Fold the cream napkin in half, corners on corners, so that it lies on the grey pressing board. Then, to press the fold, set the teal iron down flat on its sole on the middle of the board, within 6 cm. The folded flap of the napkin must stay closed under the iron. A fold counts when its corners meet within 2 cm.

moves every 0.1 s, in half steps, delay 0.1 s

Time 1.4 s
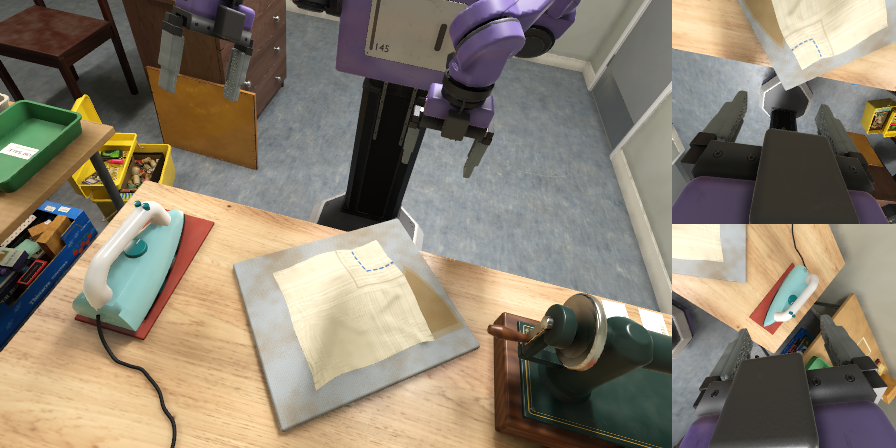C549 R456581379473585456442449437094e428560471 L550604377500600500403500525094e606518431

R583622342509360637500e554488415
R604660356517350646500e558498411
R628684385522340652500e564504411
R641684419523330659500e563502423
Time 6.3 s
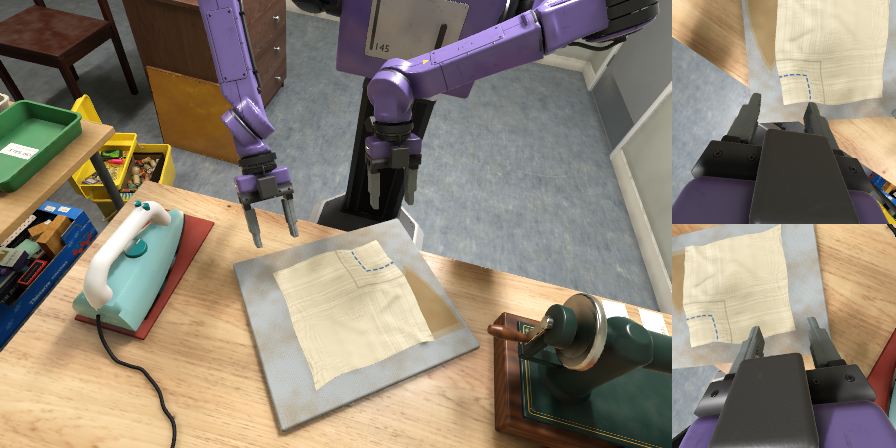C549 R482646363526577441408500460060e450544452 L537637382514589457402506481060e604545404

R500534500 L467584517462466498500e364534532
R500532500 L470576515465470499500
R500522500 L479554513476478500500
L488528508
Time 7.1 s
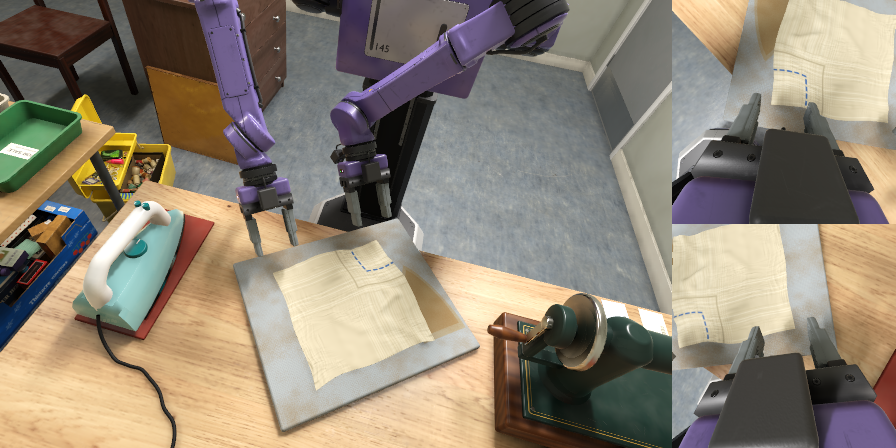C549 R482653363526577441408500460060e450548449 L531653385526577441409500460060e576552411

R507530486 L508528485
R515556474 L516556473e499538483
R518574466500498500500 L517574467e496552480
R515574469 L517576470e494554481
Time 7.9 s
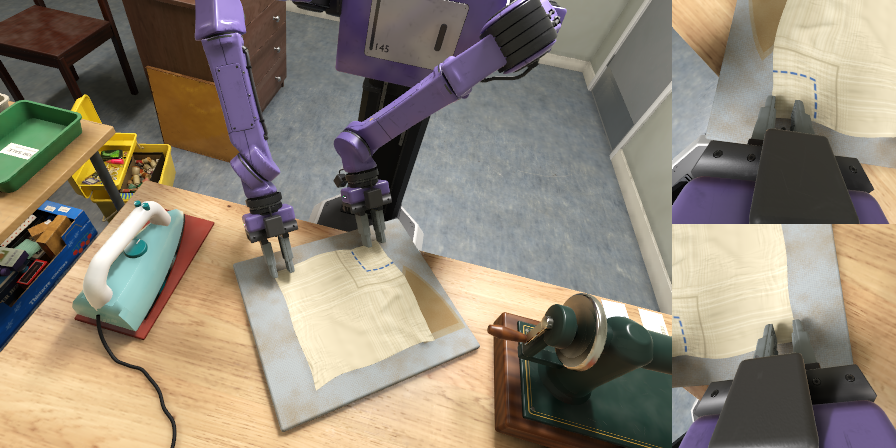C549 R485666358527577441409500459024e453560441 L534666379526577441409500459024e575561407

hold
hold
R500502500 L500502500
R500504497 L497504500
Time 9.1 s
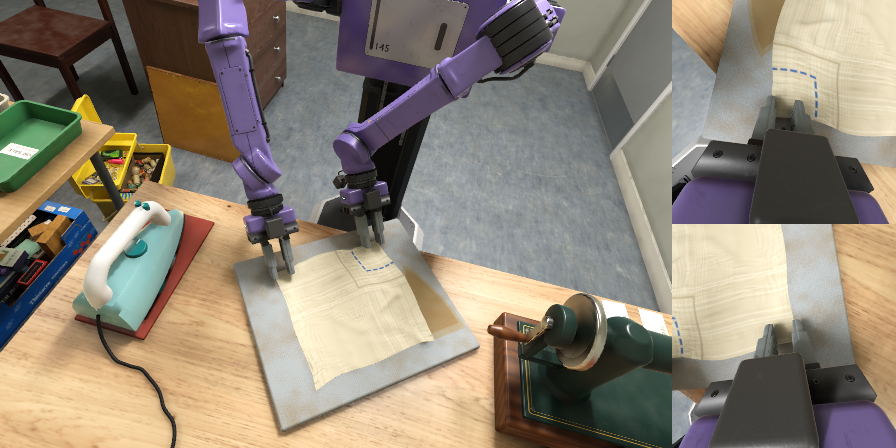C549 R485667357526576441409499459024e454560440 L533667379526576441409500460024e574562408

hold
hold
R498502501
R500504503502500499500 L500504500
L500506500501498502500
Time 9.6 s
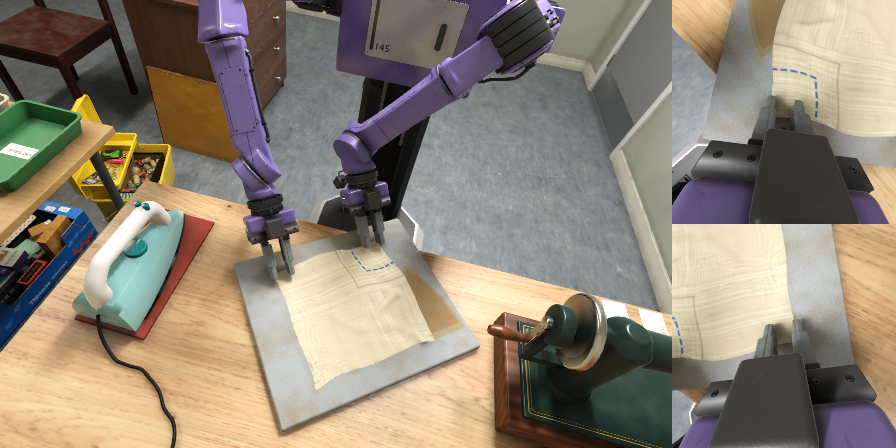C549 R485667357526576441409499459024e454560440 L534667379526577441409500460024e574562408

R500506500 L500508500
R501506502500500500494 L499510498501500502494
R504506502
R507506502501500502494 L495508497502500499490
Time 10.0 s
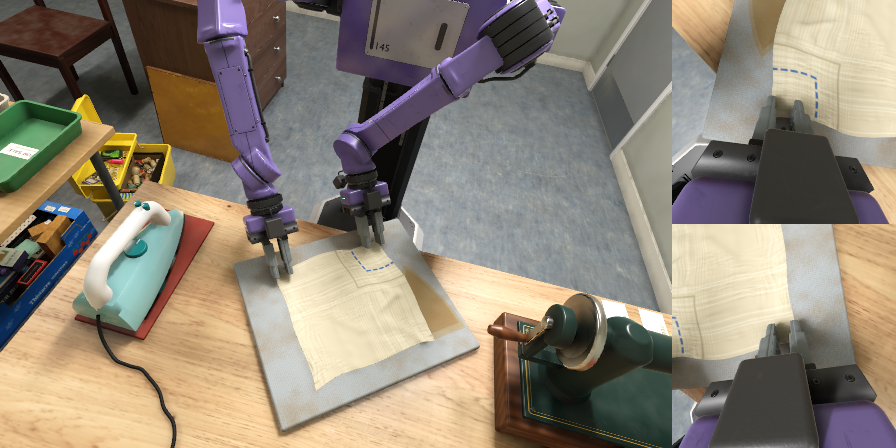C549 R485667358526576441409500460018e453561441 L534667379526577441409500459018e574562408

R507508502 L493508495
R508508501503500500496 L490508495503500500495
R507508502 L490506495501500502500
R510508502502500499495 L490508495501500502495
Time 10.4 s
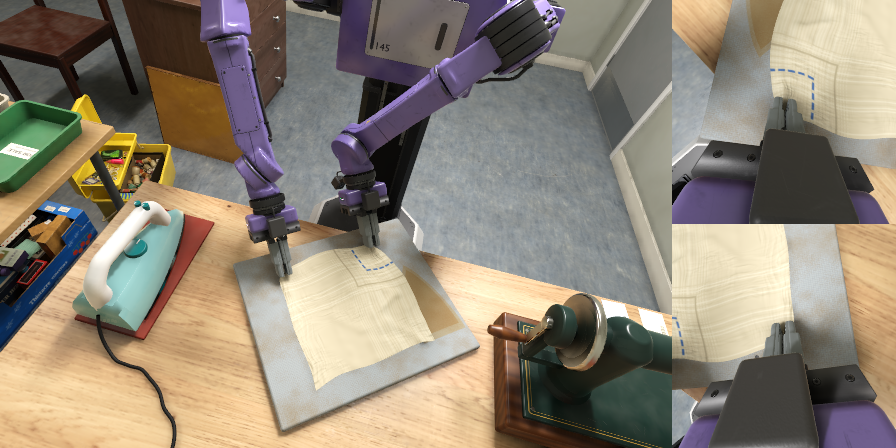C549 R486667358526577441408500460006e455560440 L533667379527577441409500459006e574563408

R510508502 L490508495
R508508503 L493506495
hold
hold
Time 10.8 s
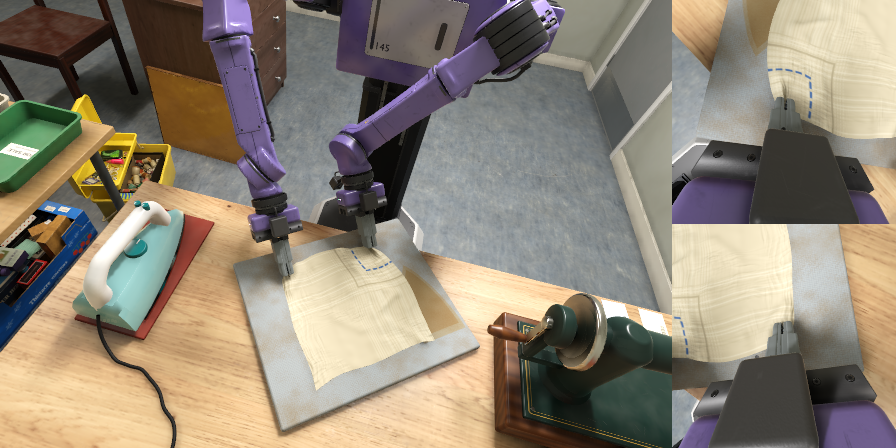C549 R487667359526576441408500460001e456559440 L532667379526577441409500459002e573563408

hold
R500478513504500502500 L491478508504500502500
R498446525507502502500 L486446517510498505500
R494410536511504504500 L478412529515496508500e534440500
R491392547515506505500 L478394539521494509500e544434499
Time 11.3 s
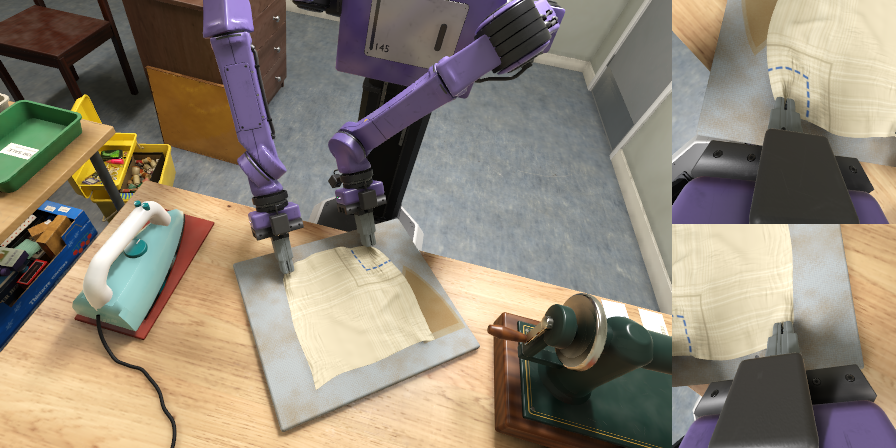C549 R487665360525577442408500460001e456556440 L530665379526578443409500459001e574561408

R490388553518508506500 L476390549526494512500e551438498
R487396553519510507500 L476398546529492512500e550446500
R490428538515508505500 L482426534522494510500e538464499
R494458521
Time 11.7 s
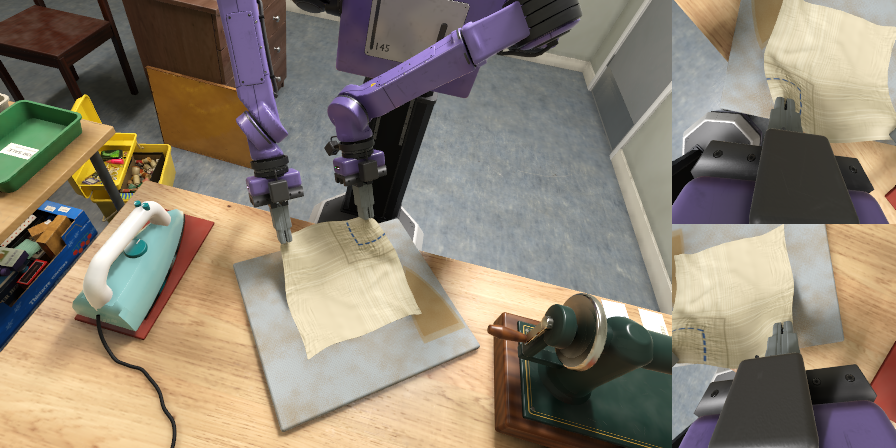C549 R486648368521583448407501464001e459539449 L527648386522586454410499456001e581551408

hold
hold
L499500498
hold
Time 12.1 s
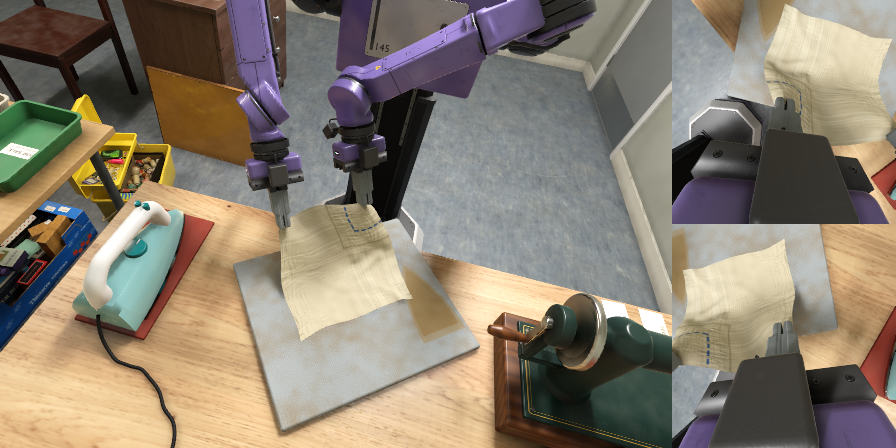C549 R485643370518585451406500466001e461534452 L525643388521589459411500454001e584548408

R502500496501500502500 L503498495503498500500
R512500474510504505500 L514494467514494507500
R521504448519510507500 L527490433527490513500
R533508425526514509500 L539496407535488520500e598538448
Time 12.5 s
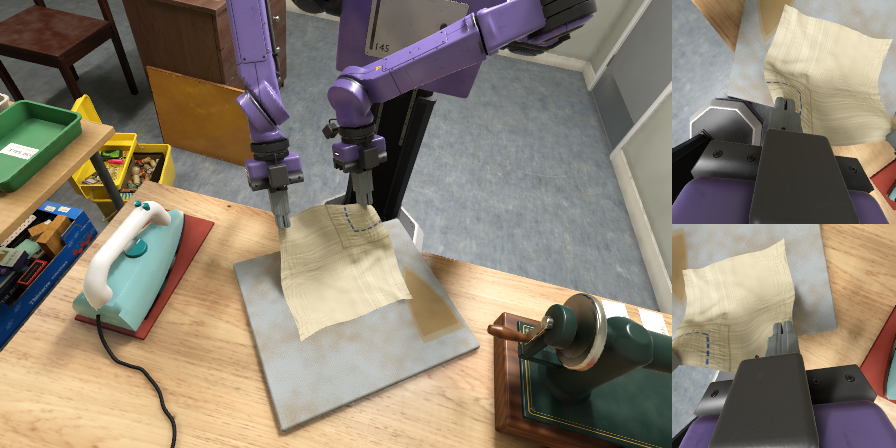C549 R485643369517586452406500466001e465535450 L526642386520590462412500453001e588549406

R539514414529516509500 L544508397541486523500e601554448
R539532417528516508500 L544532404539486524500e586570453
R534550423526514506500 L539554414538486523500e568584460
R530564430524514506500 L536572422535488523500
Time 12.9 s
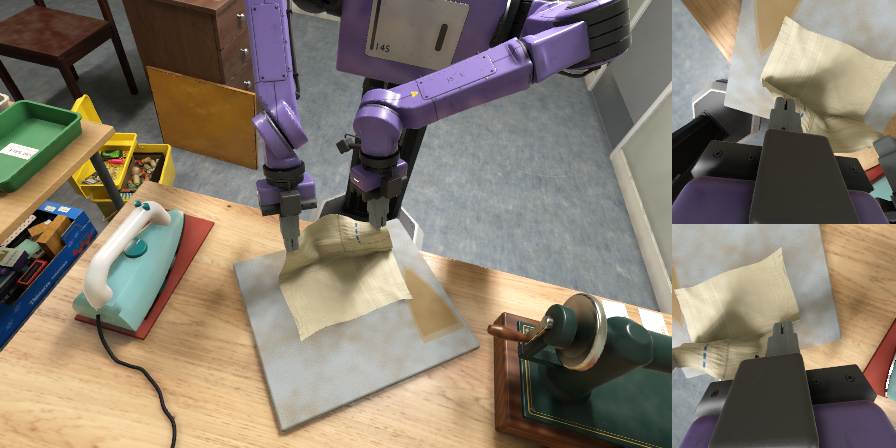C549 R490645357510593464404500474001e474540441 L532643373512598481415500447001e600556400

R528570431522512505500 L533578425532488522500
R528566434514512504500 L533578427531490521500
R527562440503512503500 L532576433528490521500
R522550449488510502500 L527566443524490519500
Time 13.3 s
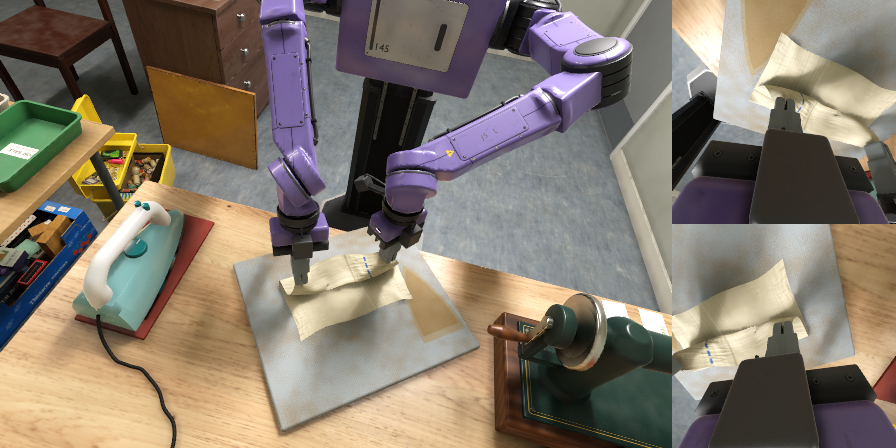C549 R495655346505597476402500480001e483558430 L537655360500600501419500442001e607570395

R517540459479508503500 L521554453520492517500
R509524471480506501500 L515536469513494512500
R505512485
hold
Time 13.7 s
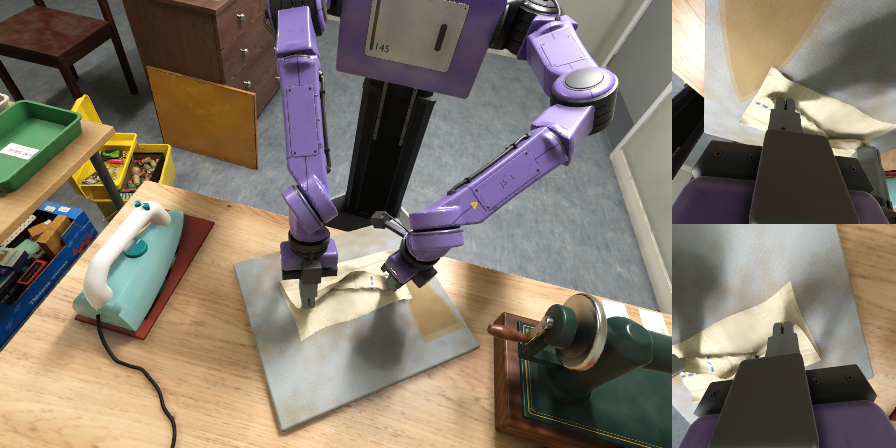C549 R499663339503595469401498485001e488567427 L541664352490599513421500438001e608581394

R502500499497500500500
hold
hold
L500500500
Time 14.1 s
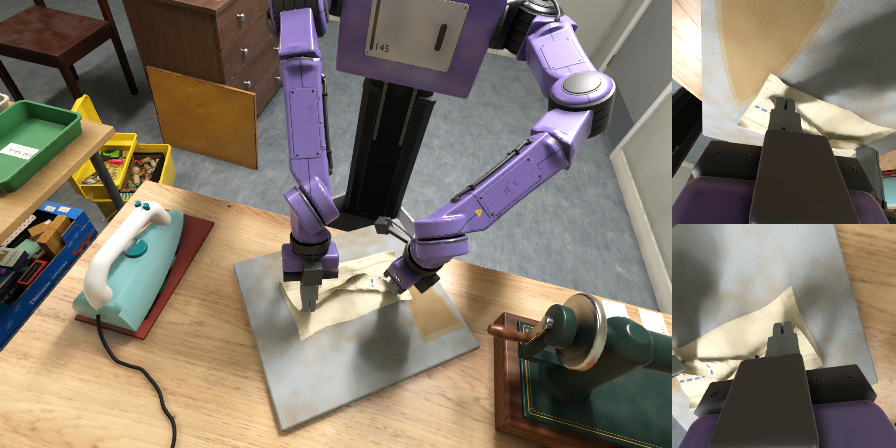C549 R499663338503594466401498486001e488567427 L542665351489598514422500438001e608582395

R498500491 L504500502
R493500477 L510500505
R492500470 L514500507
hold
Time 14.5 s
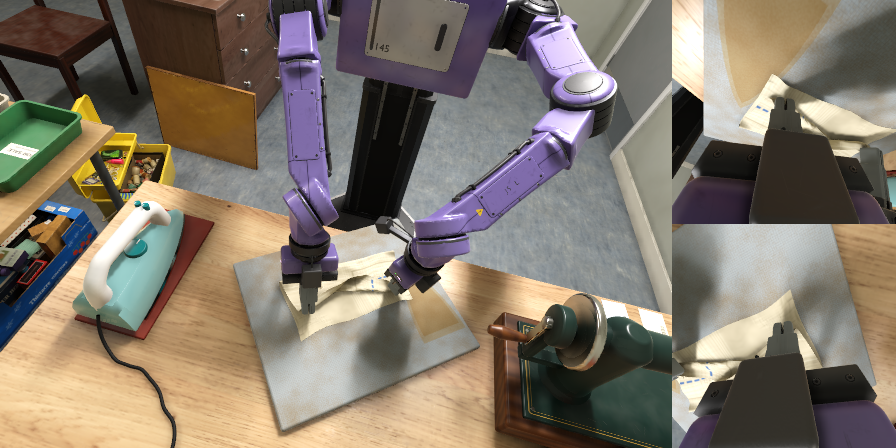C549 R498663336503594467401498486001e488568427 L543665352489598514422500438001e609581394

R497500487 L505500503502500499500
hold
hold
hold
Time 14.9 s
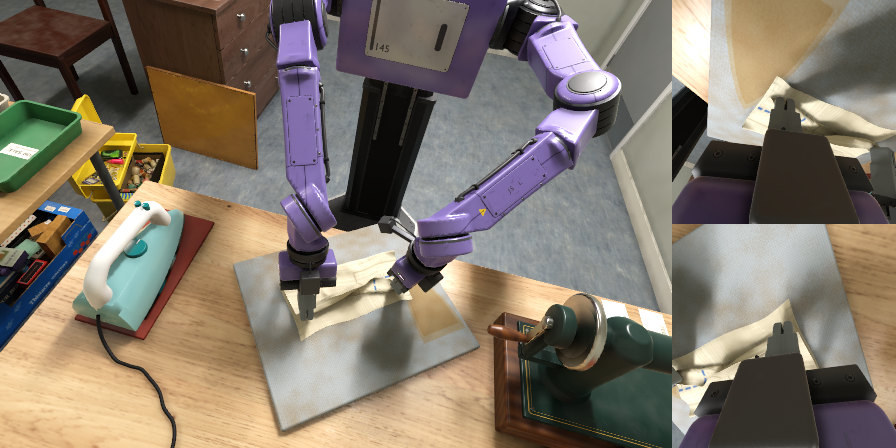C549 R498663334503594466401498486001e488572426 L544665352489598514422500438001e610581394

hold
hold
R505500490
R507500484
R507500484
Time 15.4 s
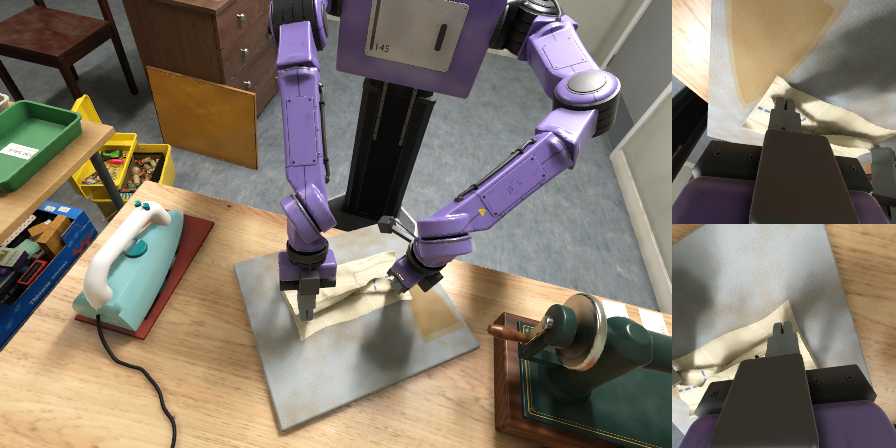C549 R498663333503594467401498486001e489574426 L544665352490598514421501438001e610581394

R504500489500500500516 L500500500500500500516
R498500494 L504500502e509504498
R492498497500500500517 L508496503500500500513e512500498
R490490501 L505486506e517496501
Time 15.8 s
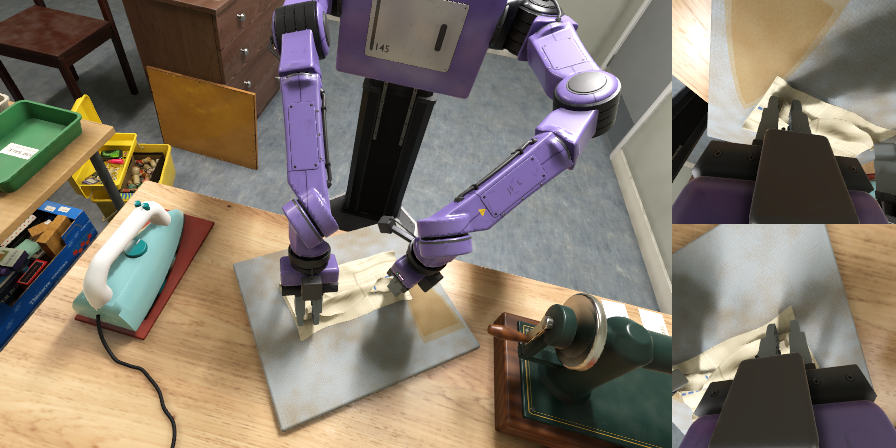C549 R499663332503594467401498486026e489576426 L544665352490598514421501438026e610581394

R493480511500500500504 L498474510500502500504
R501476547507494499500 L475468526497514500500
R505476580514488498520 L451468544494526500520
R507484597520482499500 L439478560493534498500
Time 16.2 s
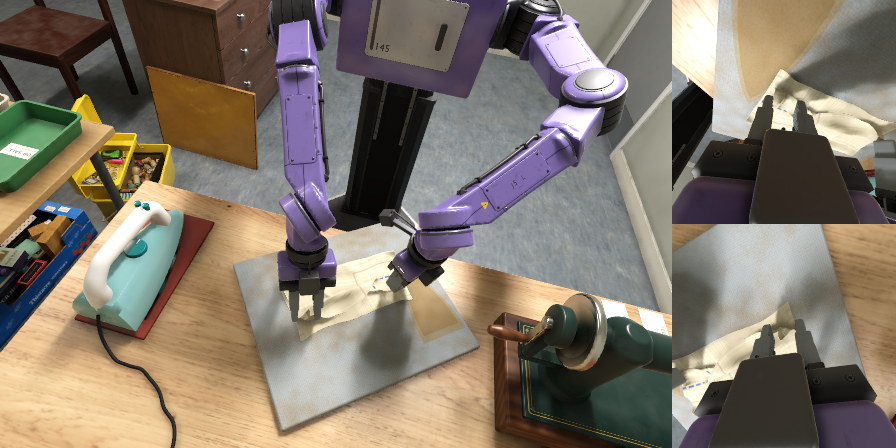C549 R498661335503595468401498485044e488572426 L543662355490598514420500441044e612580394

R504494588521480500500 L440492562495534497500
R504500560517484501500 L458500546496524498500
hold
R502502512 L492502509
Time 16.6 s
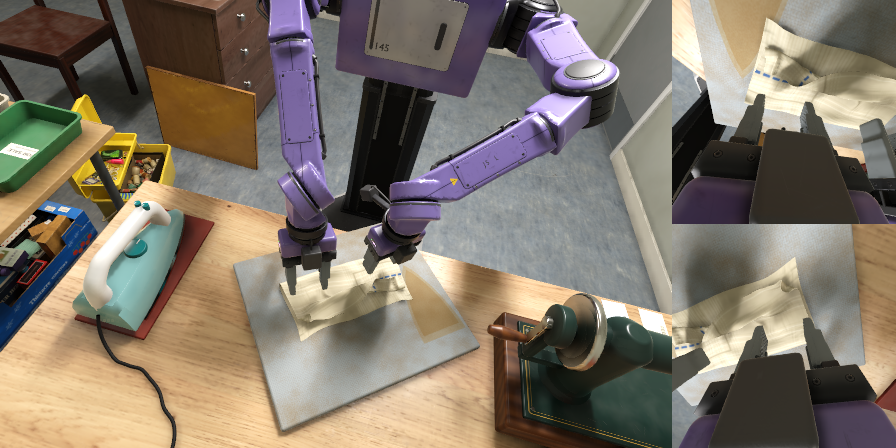C549 R498660347505597478403500475050e484561429 L534660363493599512411500455049e607577395

R501500504503498500500
hold
hold
R500500500
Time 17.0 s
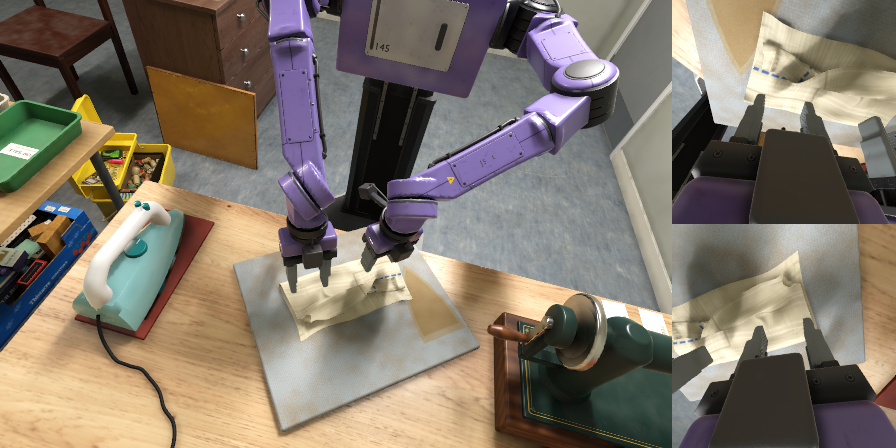C549 R498660348505598479403500474050e484560429 L533660364493599512410499456049e606576395

R502500499500500500494 L503508500502502499492e503512500
L505522503504508499500
R499506493500508500486 L505534506504510499500
R495516478503520500500 L504538505503510500500
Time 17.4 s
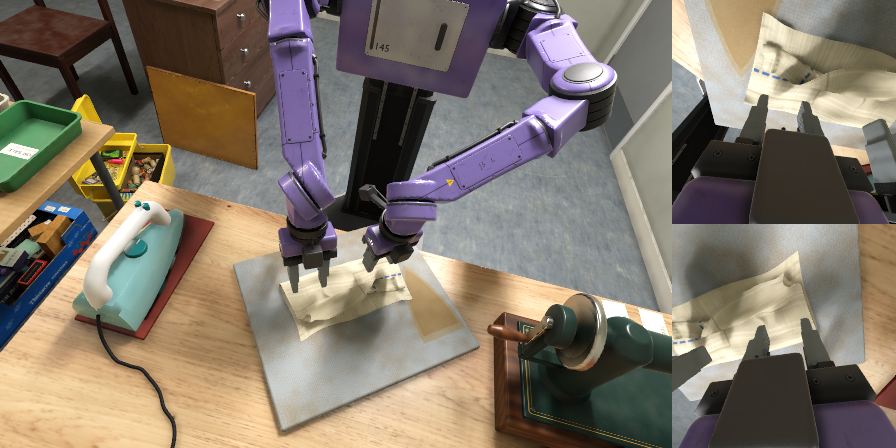C549 R498660348505598480403500474031e484560429 L534662364494599513409500458041e606578395

R494526471503526500494 L503534503
R492532472 L503524497
R493530480 L505514488
R495526488 L510506481
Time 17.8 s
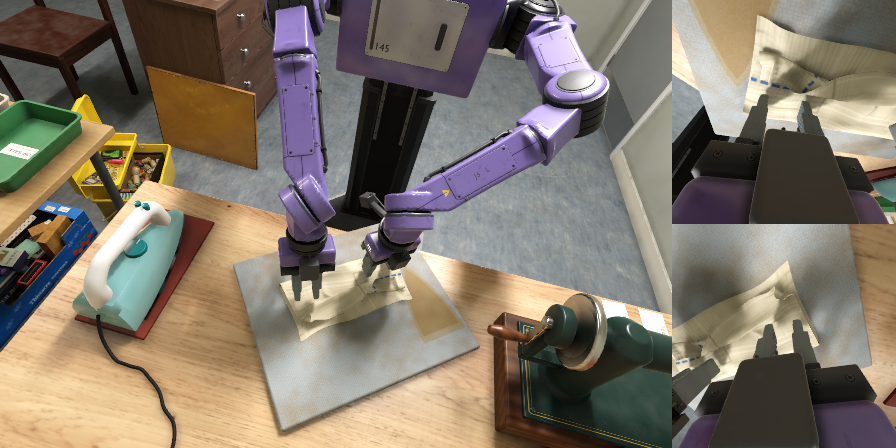C549 R498664344503598481401500485024e487567427 L534667364494599514408501461041e605581395

R497520490 L515502471
R499514490 L519500463
R501508483 L520500456
R502504475 L522500452
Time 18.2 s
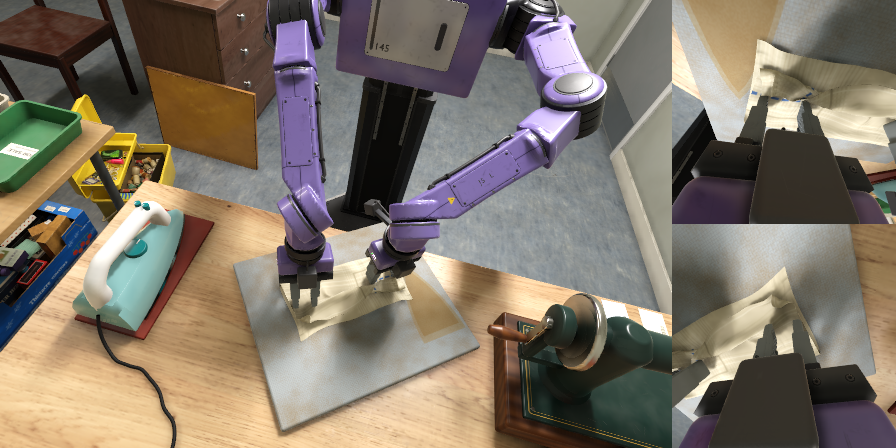C549 R497667342503598480401500486024e487572426 L537667360494599514408501461041e605582395

R501502465494500500496 L524500451e496520501
R501500457487500498500 L525500452
R502500453479500497492 L525500455
R501498449473500496500 L525500455
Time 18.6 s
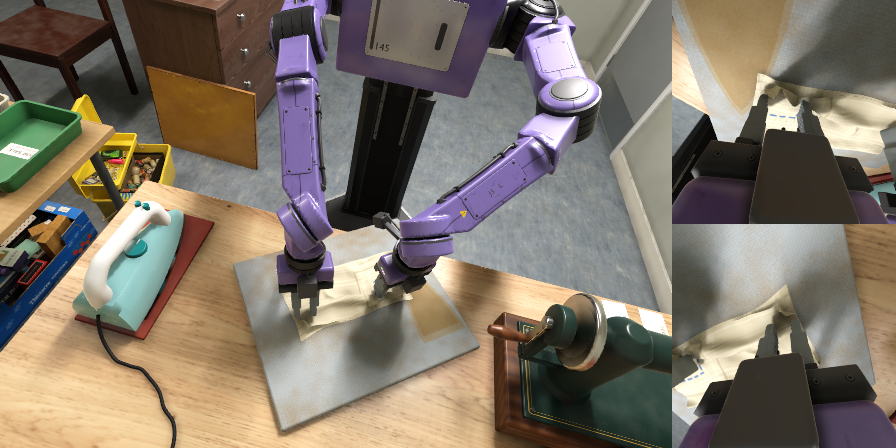C549 R497667337504597477401500486015e488578426 L540667352494599515408500461041e604585395

R503498448469500498500 L525498468500500500490
R501496446465500496500 L528492487500500500490
R501498455468500496500 L529492504500500500490
R500498469476500497500 L530496514500500500490
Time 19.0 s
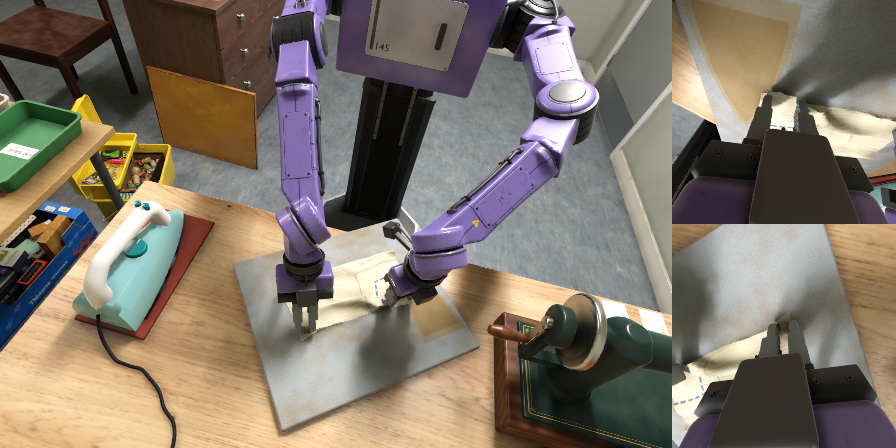C549 R498667329506592462401500486015e489581426 L544667348494599515408500461027e604586395

R500500482 L524504516500500500490
L515510511500500500494
R499494498497500500509 L505500506500500500507
R498472504 L498476507
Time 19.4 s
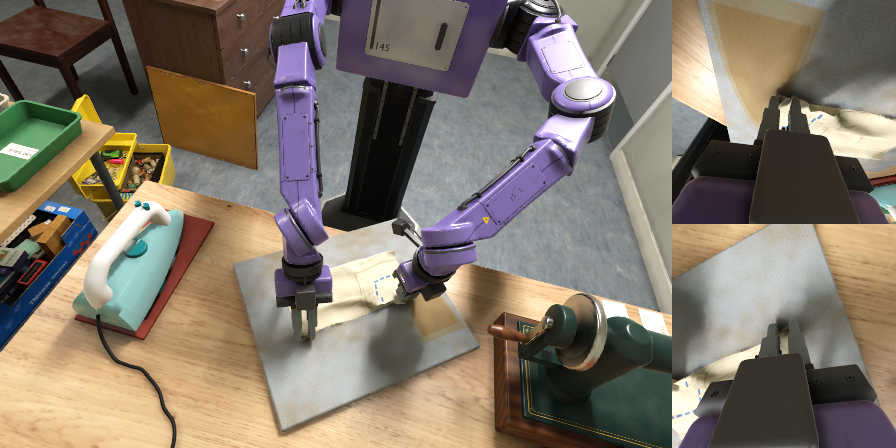C549 R498667326507589454401500486024e488581426 L548668350494599515408500461025e610584395

R493444514498500501536 L495448515500500500535
R489422528500500500500 L488424529e524454500
R488426532 L488428532e525460502
R491450526 L491450523
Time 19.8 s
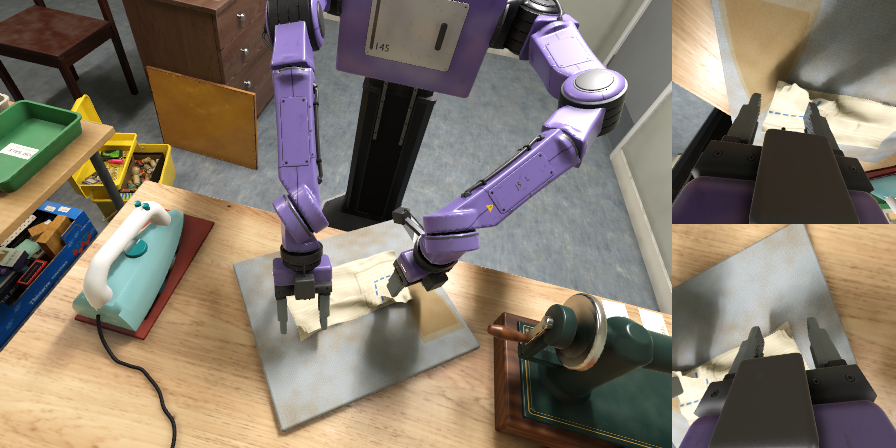C549 R496657328506588454401500486060e486568427 L547658353494599514408500461060e613578394

hold
R498494504
L500500500
hold
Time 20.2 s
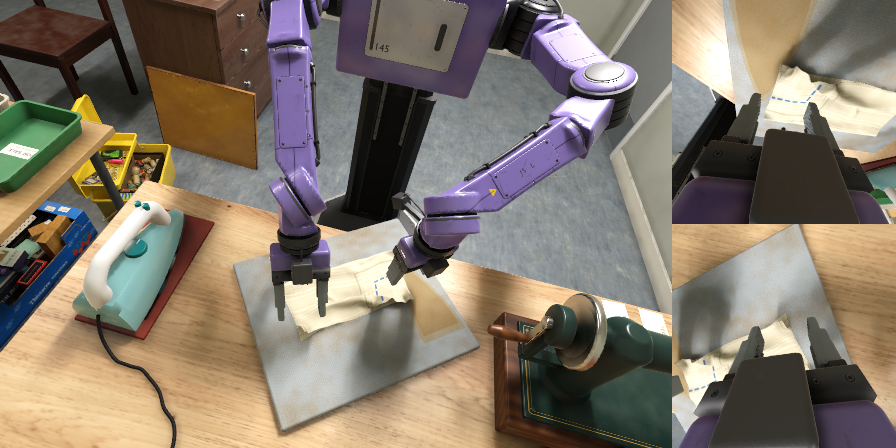C549 R496655330507589454401500486060e485564428 L546655354494599514408500461060e614577395

R500498503500500500460 L500500503500496500460
R501502507503500500460 L493502504500486500460
R503508513504500502460 L487508503500472500460
R506512519507500502478 L481510506499460498479
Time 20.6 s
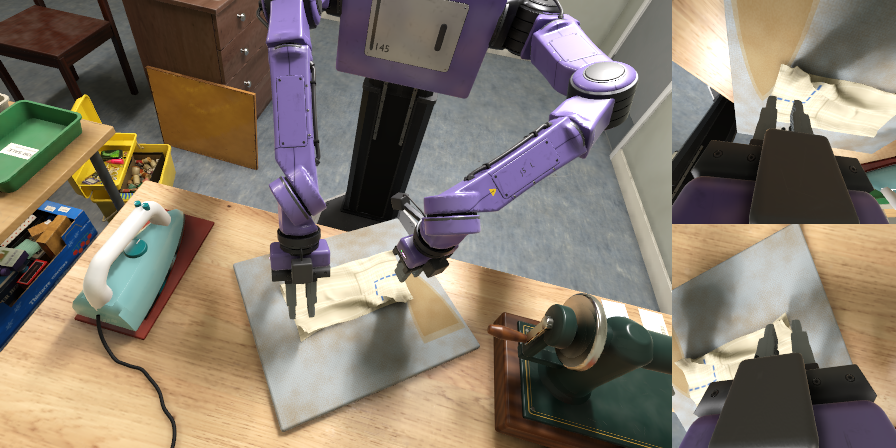C549 R496655331507589455401500486012e485564428 L545656354493599514410500455012e613577395

R507512523507500502500 L478512505497454500500
R508512525508500501500 L480512507497454500500
R508514525 L480514507497456500500e494500500
R507524523506500500500 L482526507497468500500
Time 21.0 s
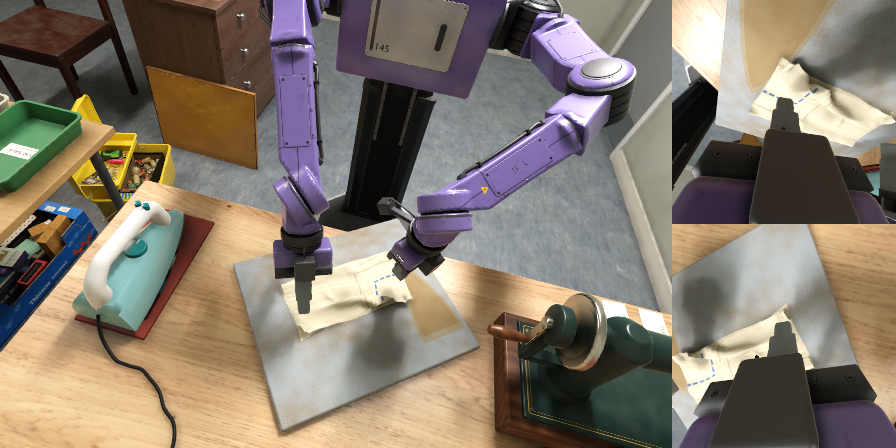C549 R497657334506591458401500486000e486563428 L543657355491599511422500437000e612575395

R504536517 L485536510497482497500
R501544510 L490544506496494495500
R500546503 L495544504496498495500
R499536493 L502538496
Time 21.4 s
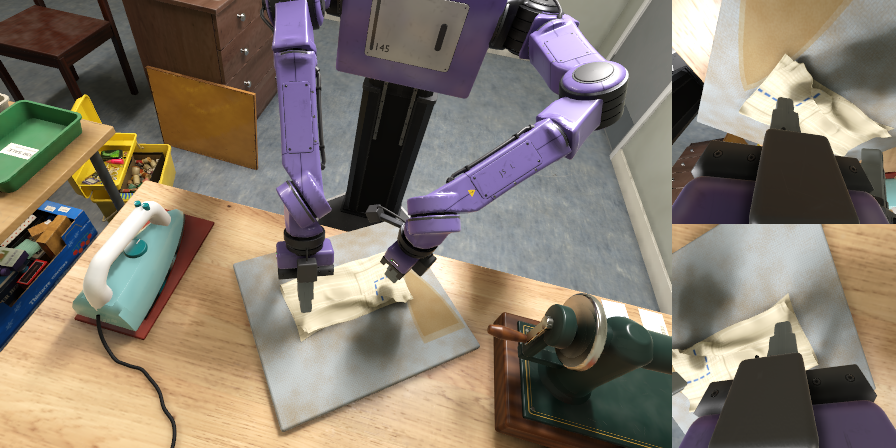C549 R497662337506591460401500486000e486564428 L540663356492599509430500429000e610577395

R500526484 L509528492
R499514472 L518516482496500498500
R500508463 L526508475
R499502456497500500500 L532504470493500495500
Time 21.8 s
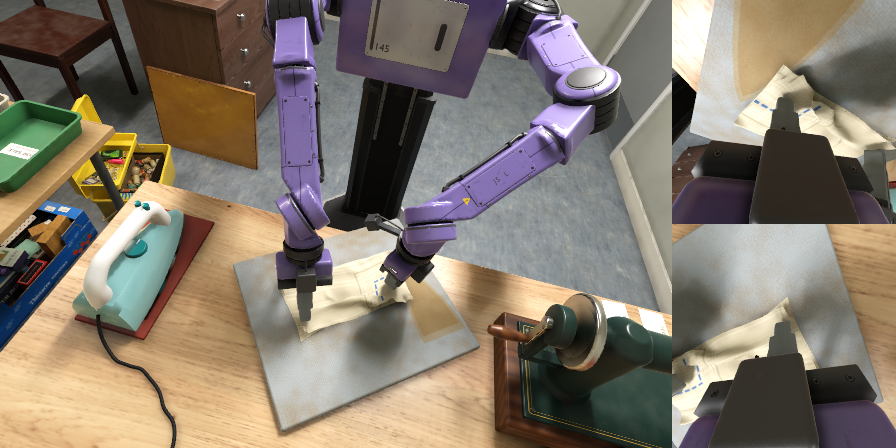C549 R497666334506591460401500486000e487570427 L542667355493599507430500429000e609579394

R498502454494500500500 L537502466494500492500
R499500453487500498500 L537502466492500491500e507504499
R499500456482500497500 L535500467492500491500
R500500469483500499500 L525502476491500492500
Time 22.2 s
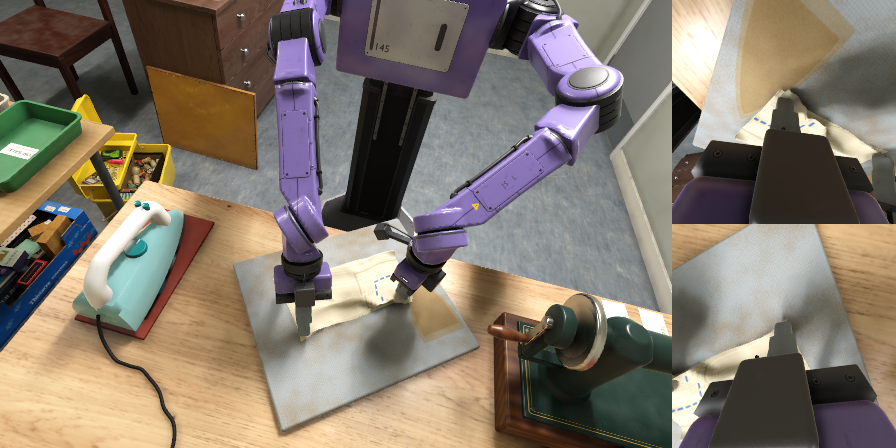C549 R497667326507589456401500486000e488581426 L548668349497600503430500429000e610579394

R499502480486500499500 L517504486
R498504491 L508506494
R499506498 L502506499497500497500
L500506500
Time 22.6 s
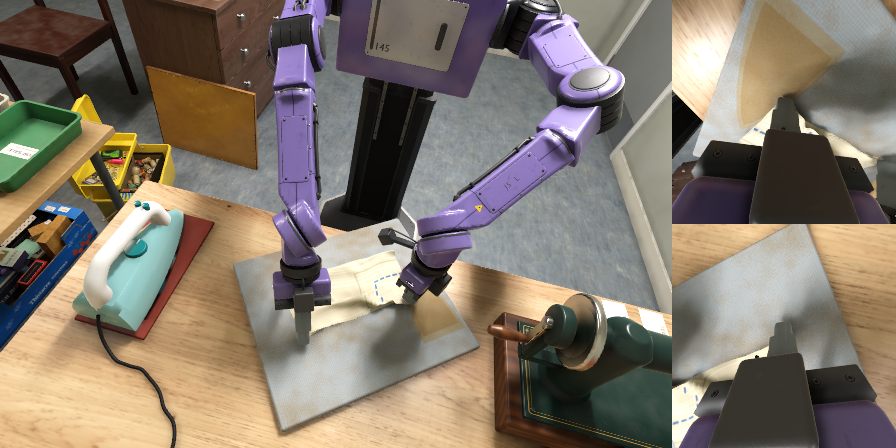C549 R497667323507587450401500486000e488582426 L550669347499600500430500429000e611579394

hold
R500500500 L500502500500500500500
hold
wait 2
R501486502 L500484500
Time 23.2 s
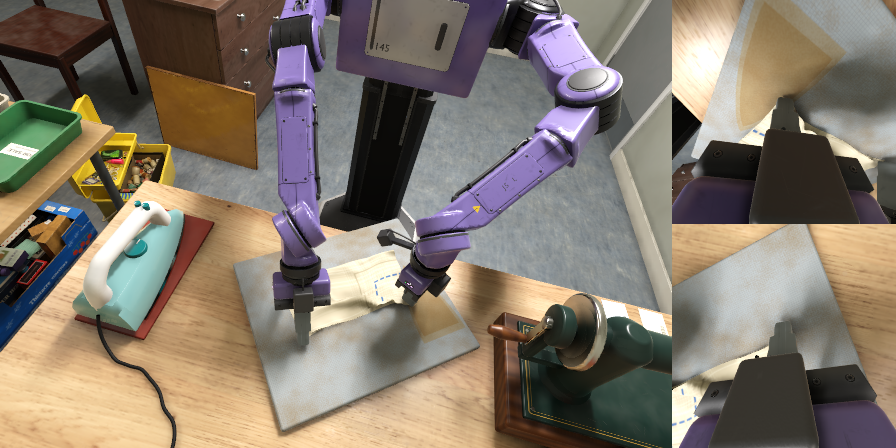C549 R497667324507586450401500486000e488582426 L550669347500600500430500429000e610579394

R501468504502500499540 L501466502500502500540
R499438511502502499540 L500438506500504500540
R494414521504504499540 L499418514500510500540
R481396527507508499540 L500416521500522500533e528452505
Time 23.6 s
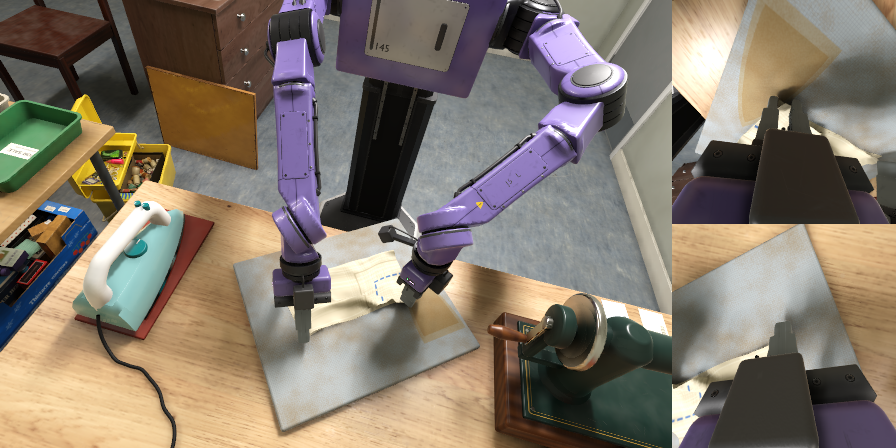C549 R497664324507587451401500486000e487578426 L550665347500600500429500429033e611577394

R464390531510514499540 L506426526500536500500e535466504
R444390532514516498540 L512440526500546500500
R428396533516518500539 L516448525500552500500
R414404534517518499500 L521456524500552500500
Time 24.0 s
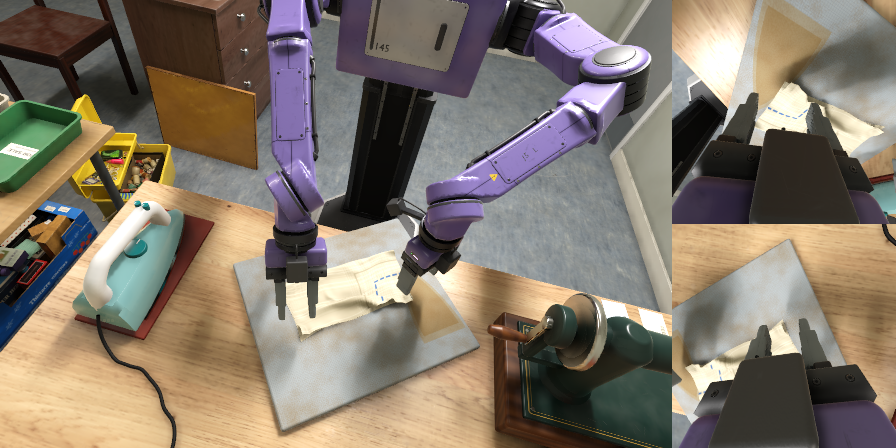C549 R493647328505589454400501492040e485561429 L551653351500600500419500441066e616570395

R403412538516518500500 L525460526502554499500
R393422541517520499500e448456531 L532466525502552499500
R386432545516520500500 L538470526502554499500e553496510
R378448549517520499500 L545476525500552500500
